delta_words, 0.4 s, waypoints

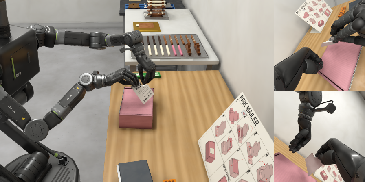R -7 708 1181, 84 54 -2, 54 -84 10, 0, tips 10 49 121, 20 46 124, 2 55 126, -12 46 119, -27 49 109. L 36 754 1273, -10 99 -4, -78 -5 63, 0, tips 14 -42 124, 22 -52 126, 4 -50 125, -12 -51 122, -28 -53 109. Base. Camera 896, 0 54 84, 100 0 0

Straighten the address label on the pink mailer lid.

R left 3 down 9 near 1 tipnear 11 ccw 13 tipright 5t509527484i499484492m503485492r500500500l500500500 L right 0 open 1t501498499i499504499m500500500r500500500l500500500
